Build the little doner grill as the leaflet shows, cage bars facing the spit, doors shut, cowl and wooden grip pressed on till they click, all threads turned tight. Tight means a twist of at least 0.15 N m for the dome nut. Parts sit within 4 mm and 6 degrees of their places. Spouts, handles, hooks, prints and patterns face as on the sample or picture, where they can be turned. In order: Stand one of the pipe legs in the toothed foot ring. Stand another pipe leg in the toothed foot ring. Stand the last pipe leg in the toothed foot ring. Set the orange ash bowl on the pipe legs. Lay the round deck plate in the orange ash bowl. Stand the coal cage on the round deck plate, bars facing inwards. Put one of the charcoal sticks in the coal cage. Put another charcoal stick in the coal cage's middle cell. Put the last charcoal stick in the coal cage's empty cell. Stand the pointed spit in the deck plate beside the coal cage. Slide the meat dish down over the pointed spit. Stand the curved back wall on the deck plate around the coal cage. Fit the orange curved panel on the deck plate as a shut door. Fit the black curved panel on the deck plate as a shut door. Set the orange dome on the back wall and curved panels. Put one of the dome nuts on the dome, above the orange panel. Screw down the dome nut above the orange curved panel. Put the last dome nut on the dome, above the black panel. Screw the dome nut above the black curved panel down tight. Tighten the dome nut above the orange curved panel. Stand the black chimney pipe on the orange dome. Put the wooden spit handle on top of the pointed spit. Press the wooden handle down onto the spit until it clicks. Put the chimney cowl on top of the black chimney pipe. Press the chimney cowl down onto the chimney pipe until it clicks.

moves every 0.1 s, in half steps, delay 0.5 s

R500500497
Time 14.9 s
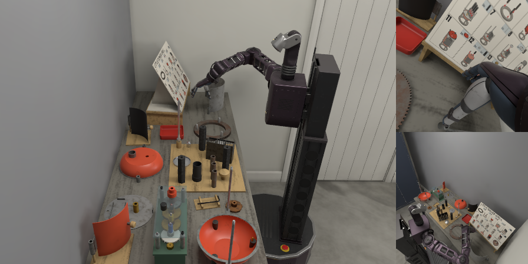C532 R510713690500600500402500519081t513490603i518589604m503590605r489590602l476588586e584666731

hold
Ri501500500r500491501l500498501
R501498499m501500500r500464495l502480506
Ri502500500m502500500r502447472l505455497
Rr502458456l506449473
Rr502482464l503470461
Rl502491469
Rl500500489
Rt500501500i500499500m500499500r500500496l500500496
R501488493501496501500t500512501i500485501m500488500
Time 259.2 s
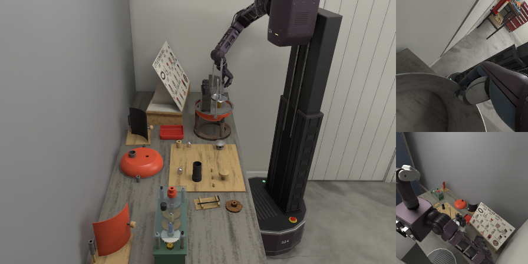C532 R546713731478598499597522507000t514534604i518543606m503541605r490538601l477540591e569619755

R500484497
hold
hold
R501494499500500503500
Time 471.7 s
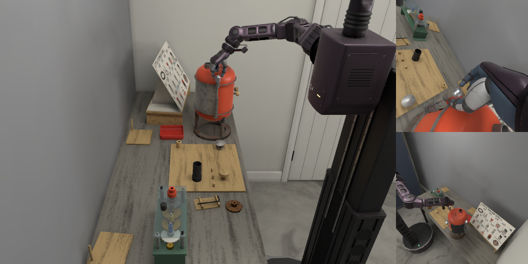C532 R527653621500600500414500450019t513517604i512561605m505536563r492534556l482533550e604594605

R501498496
Rt500505500i500496500
hold
Rt500505500i500496500
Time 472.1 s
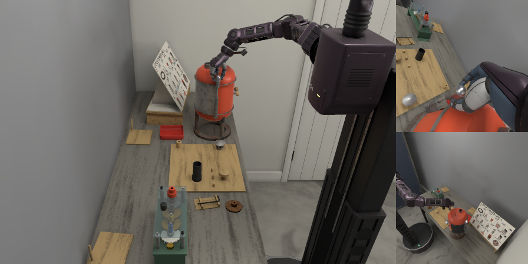C532 R527656621500600500415500447019t513517604i512561605m505536563r492534556l482533550e601592606

Rt500504500i500496500
Rt500504500i500496500
Rt500499500i500496500
Rt500501500i500499500
Rt501514496i502487496m500500499r500500499l500500499
Rt503526490i505476489m500500497r500500497l500500498
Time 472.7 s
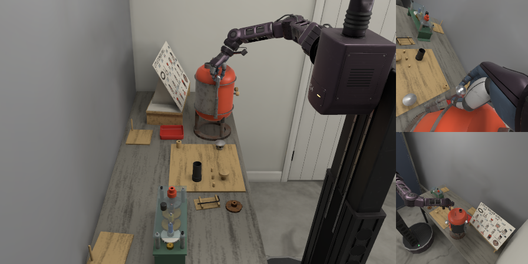C532 R527656621500600500415500447012t513522604i513557605m505536563r492534556l482533550e601592606

Rt504533484i506469483l501500498
Ri506470484m500500497r500500497l501500498
Rt504532484i506470484m500500497l501500498
Rr499500498l500500498
Rm500500497r499500498l500500498
hold
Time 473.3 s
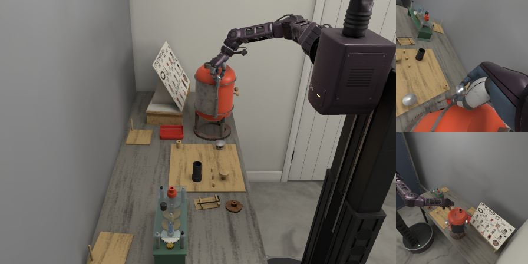C532 R527656621500600500415500447007t513525604i513553605m505536561r492534554l482533549e601592606

Rm500500497r500501498l500500498
hold
hold
R500498494m500501499r500501498l500501499
hold
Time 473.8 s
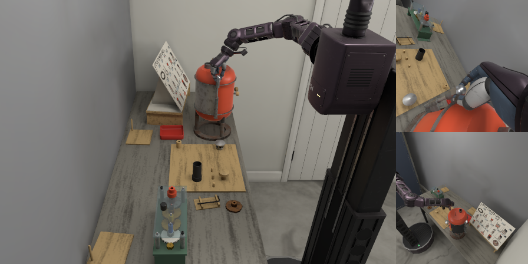C532 R527656621500600500415500447007t513526604i513553605m505537556r491534550l482533546e601592606

hold
R500498494501508499500
R500498494501516499500
R500498494500526500500e518498501
R500498494500536500500
R500498494500540500500
R499498496500540500500
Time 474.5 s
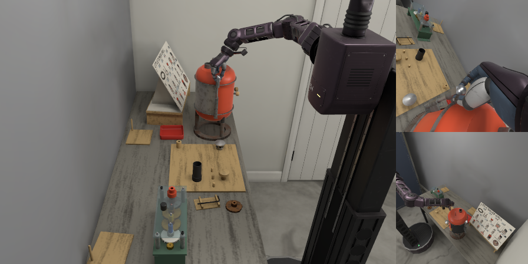C532 R527656621500600500415500447007t513525604i513553605m505537553r492535547l482534543e601592606

R500498497500540500500t509532485m500500499r500501499l500501499
R500498497500540500500t511532485
R500498497501540501500
R500498497500540500500t513532484
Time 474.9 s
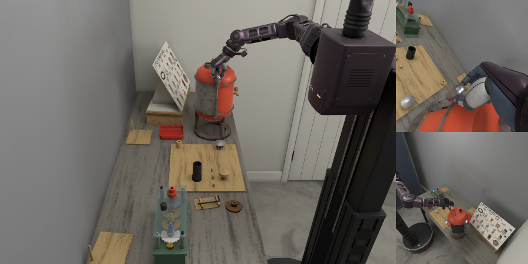C532 R527656620500600500406500465007t509526604i514553605m505537553r492535547l482534543e605592606

R500498497500540500500
R500498497500542500500
R500498497500542500500
R500498497500540500500t514532484
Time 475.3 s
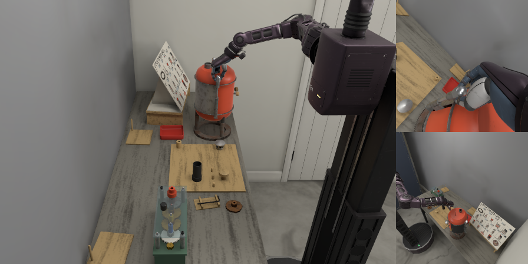C532 R527656620500600500400500492006t507526603i514553605m505537552r492536547l481535543e610591605

R500498497500530500500e501508499
R500498497500520500500t515533484
R500496497500516500500
R500498497500514500500
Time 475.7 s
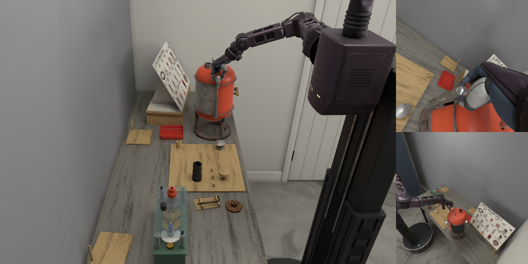C532 R527656620500600500402500520006t507526603i514553605m505537552r492536547l481535542e612589605

R500498497500514500500t516533483i505471485
R500498497500514500500
R500498497501516499500
R501498496501516499500
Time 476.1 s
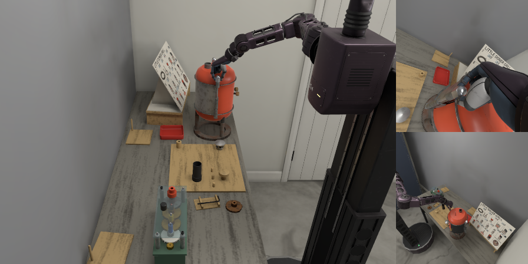C532 R527656620500600500407500537007t508526604i515553605m505537552r492536547l481535542e612590605

R500498497500514500500
R500498497500514500500t516533482
R501496496500514500500
R500498497500514500500
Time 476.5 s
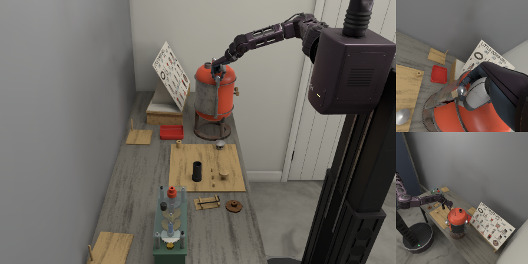C532 R527656620500600500411500546007t509525604i513553605m505537552r492536547l481535542e612590605

R500498497500514500500
R501496496500516500500t517534482i506472486
R500498497500516500500
R500498497500514500500
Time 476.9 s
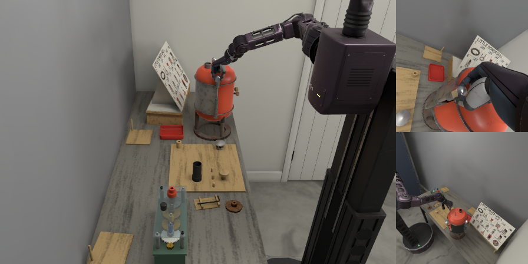C532 R527656620500600500416500554007t509525604i513553605m505537552r492536547l481535542e611590605

R501496496501514499500
R500498497501516499500
R500498497501516501500
R501496496501516501500
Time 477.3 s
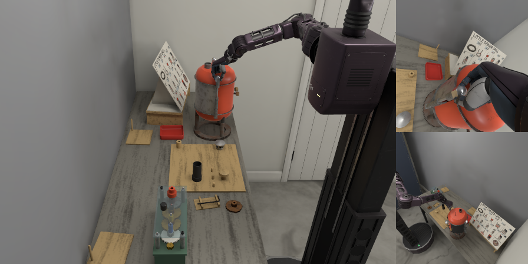C532 R527656620500600500421500562007t509525604i513553605m505537552r492536547l481535542e610590605

R500498497500500500500
hold
hold
hold
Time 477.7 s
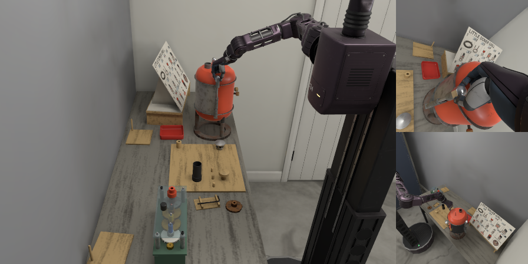C532 R527656620500600500427500569007t509525604i513553605m505537552r492536547l481535542e609590606

hold
Rt514530486i505475489
Rt507513496i501489496
Rt500499500i500501500
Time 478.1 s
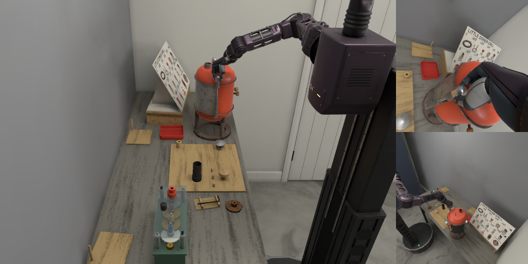C532 R527656620500600500427500569007t510525604i513553605m505537552r492536547l481535542e609590606

Rt500497500i500503500
Rt501496500i500504500
Rt502490500i500510500m500499504r500499503l500499503
Rt503491500i500510500m500500505
Rt502495500i500504500m500500505r500498506l501498505
R500500497m500500505r500499503l500500503
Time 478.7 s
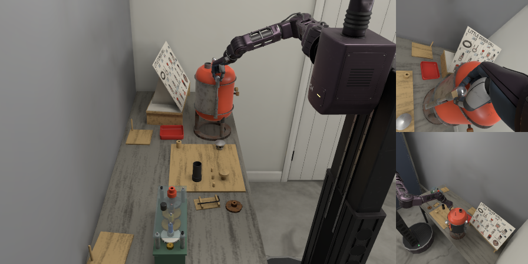C532 R527656620500600500428500569010t509523604i513555605m505537552r492536547l481535542e609590606

Rm500500505l500500503
Rr500500502
Rm500500502r500499502
Rr500500502
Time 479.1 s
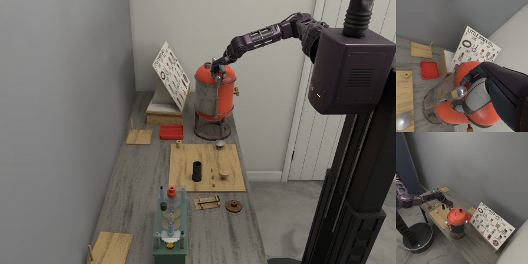C532 R527656620500600500428500569024t511515604i513565605m505537556r492535549l481534545e608590606

Rr500500502l501499501
hold
hold
hold
hold
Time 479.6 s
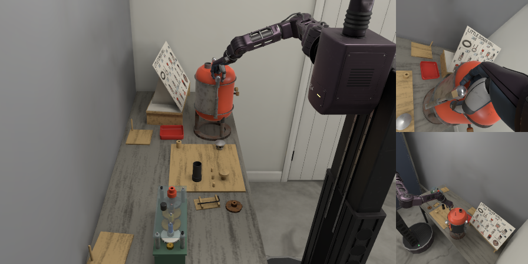C532 R527656620500600500428500569023t512514604i513564605m505537562r492533554l481534549e608590606

R499500499
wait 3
R501490499
R501482499
R500472497
R500468497
R500468497
R500474497
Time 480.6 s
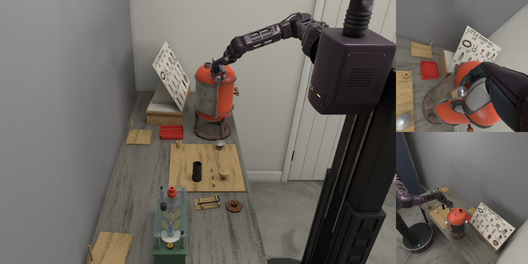C532 R527656621500600500428500569023t512514604i513564605m505537562r492534555l482533550e608590606

hold
hold
hold
hold
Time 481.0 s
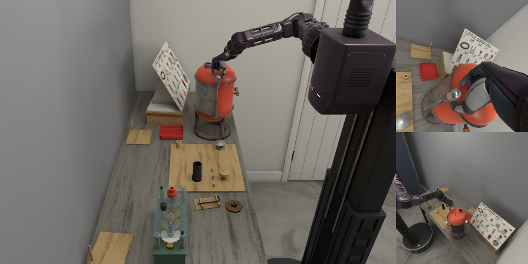C532 R527651621500600500428500569023t512514604i513564605m505537562r492534555l482533550e610590606

Rt501498501i500504501m500500504
R500498497t501490502i502512502m499504519
Rt500482501i504519501m499521536
Rt500480498i505518498m500541535
Rt500485497i505513497m501543522
Rm501531506
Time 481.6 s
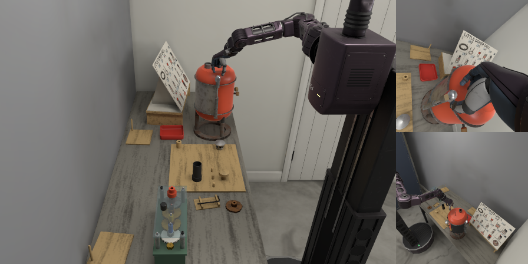C532 R527648621500600500428500569023t512514604i513564605m505537562r492534555l482533550e611589605

Rm501517500
Ri501503499
Rm500503500
R496500490500498500500t500516501i500489500m500487500
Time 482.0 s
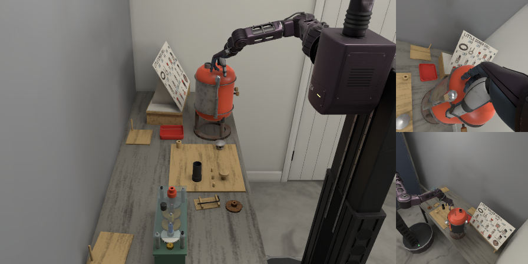C532 R527648621500600500428500569060t512497605i516583606m504556599r492534555l482533550e611589605

R489502477501494499500m500487500
R482512459501490499500t500509501i500489500m500488500
R474532441501488499500t500504500
R470550428501488499500t500508500i500497500m500497500
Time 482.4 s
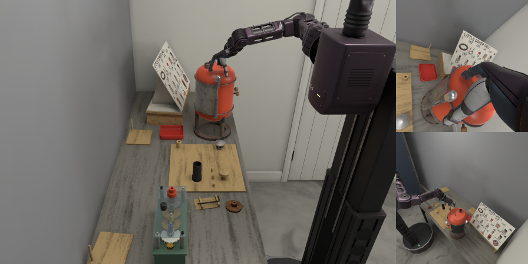C532 R527648621500600500428500569081t512489603i519587605m505589605r492534555l482533550e611589605

R467562419501486499500t500502500
R469566418503488500500t500499500
R470570417503488500500
R473572417501490499500
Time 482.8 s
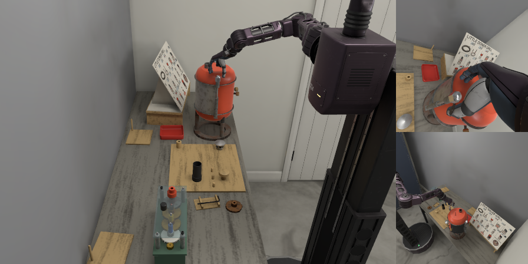C532 R525649617500600501425500567060t513503604i519576605m505577605r492534555l482533550e609589606

R473574417500490500500
R474572418500490500500e415530472
R476572417500492500500e414536465
R479572417500494500500
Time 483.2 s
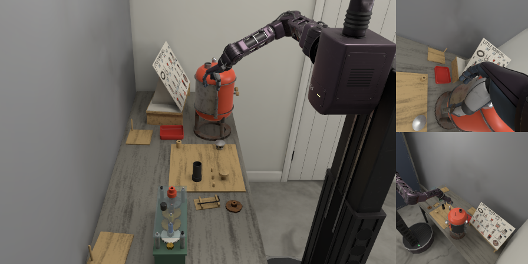C532 R519661602501600502420500560054t512507605i519573605m505574605r492534555l482533550e596588606

R477572418500494500500
R480574418501494499500
R481572419500494500500
R484572419
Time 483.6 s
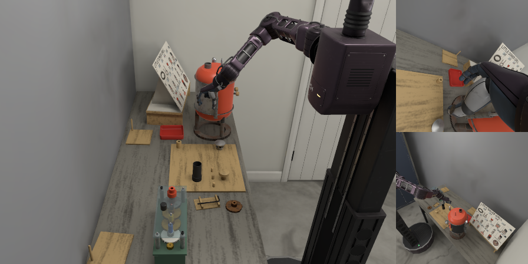C532 R513676586501600503416499554055t512505605i519573605m505574605r492534555l482533550e578591601

R486576418e446560429
R489572424
R491570429499498501500
R496560445496498501500
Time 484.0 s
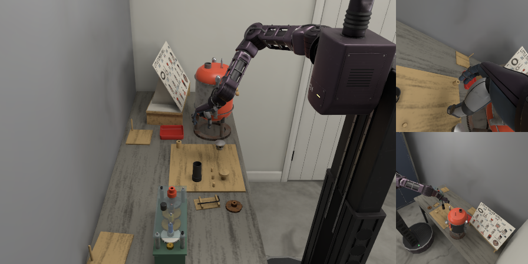C532 R509691569502600504413500550055t512505605i519573605m505574605r492534555l482533550e561600592

R499546465494498503500
R500528483
R503512492
R503502497
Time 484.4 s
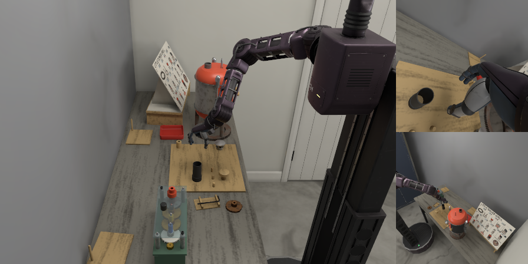C532 R506706553502600503413500549055t512505605i519573605m505574605r492534555l482533550e550612578

hold
hold
hold
hold
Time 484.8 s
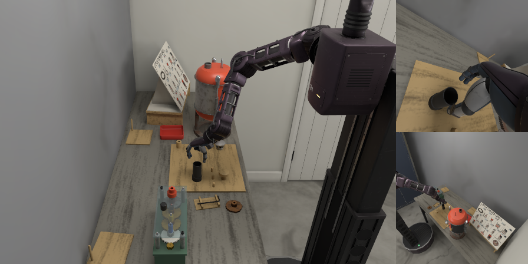C532 R505717545500600501412500548055t512505605i519573605m505574605r492534555l482533550e549621570

hold
R503498500
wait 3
R503512497
R503524497499500501500
R501534496
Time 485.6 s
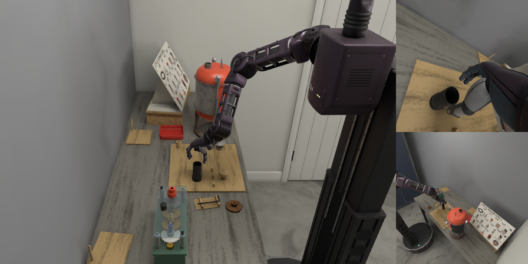C532 R505717545500600500412500548055t512505605i519573605m505574605r492534555l482533550e549621570

R501534496e500522477
R503532497500500500500
R503526497
R501516499
hold
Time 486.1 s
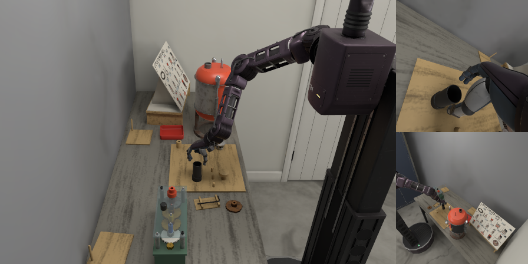C532 R505720545500600500412500548055t512505605i519573605m505574605r492534555l482533550e550623569

hold
hold
Rt500504500i500495500m500495500
hold
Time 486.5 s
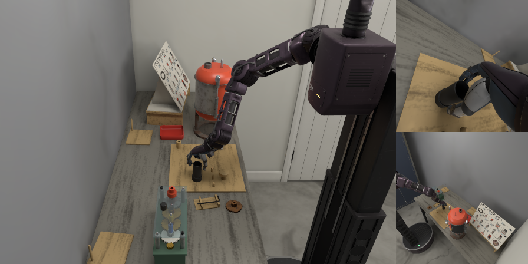C532 R505726545500600500412500547055t512505605i519573605m505574605r492534555l482533550e550627565

Rt500504500i500495500m500495500
Rt500504500i501495500m500495500
Rt500504500i501495500m500495500
Rt500504500i500495500m500495500
Rt500504500i500495500m500495500
Rt500504500i500495500m500495500
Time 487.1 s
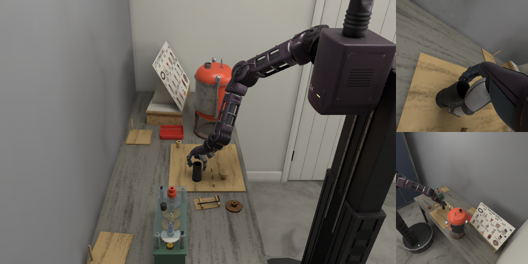C532 R505727545500600500412500547049t512508605i519569605m505570605r492534555l482533550e550628564

Rt500504500i499500500m500495500
Rt500500499i500501500m500495500
Rt500504499i500497499m500499499
Rt501510498i500494499m500497498r500500498l500501498
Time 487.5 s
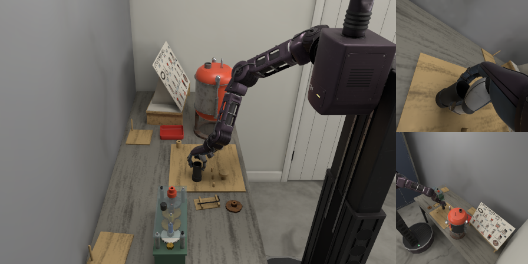C532 R505727545500600500412500547039t513512605i520563605m505564605r492534555l482533550e550628564

Rl501500498
Rt501510499m500496499r500500497l501500498
Rt501511499i499495499l500500498
Ri499494499m500495499r500500498l500500498
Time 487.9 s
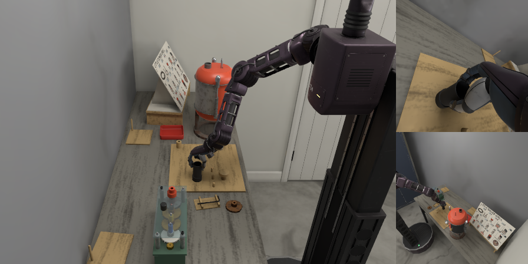C532 R505727545500600500412500547034t513514605i520562605m505560606r492534555l482533550e550628564

Rr500500498l500500498
Rt500511498r500500498l500500498
Rt500512498r500500498
R501498499r500500498l500501498
R501488499t501513498i499493499r500501498
R501476499
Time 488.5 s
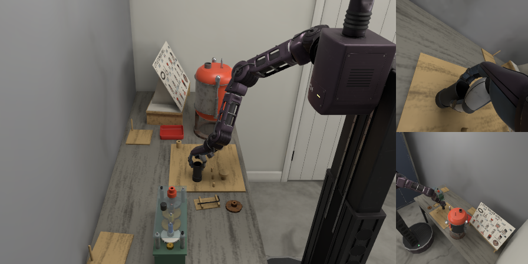C532 R505727545500600500412500547032t513515605i520560605m505560605r492533551l482533546e550628564

R501472499m500494498l500501499
R501474499r499501499
R501484499t502515497i499492498m500493498
hold
Rr500501499
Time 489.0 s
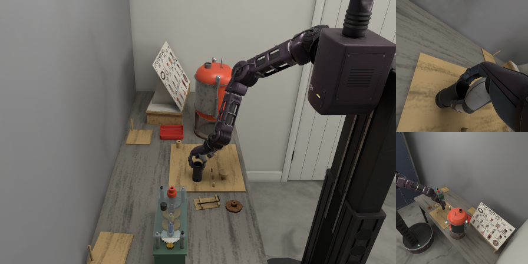C532 R505726545500600500412500547032t512516604i520561605m505560605r492534549l482534544e550627565

Rt501515497
hold
R501488499500502500500
R503472500499508499500
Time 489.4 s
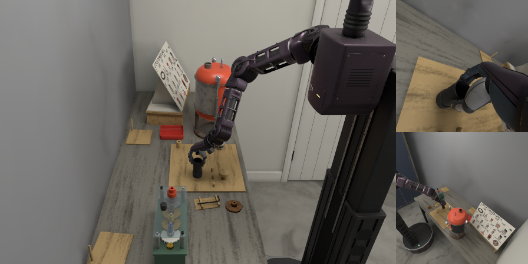C532 R505722545500600500412500547032t512516605i520560605m506560605r491535548l482535543e550624568

R503448508499512499500e494464525
R506424517499512499500e497448540
R507408527500510500500e506436554
R511398534500508497500e517430562
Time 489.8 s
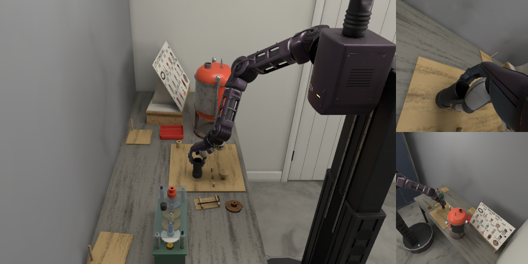C532 R505722545500600500412500547031t513516605i520560605m506559605r492536547l482535543e550624568

R511396542500506497500e528428565
R510396547499504499500e538430564
R510398552500504500500
R511400557500504500500
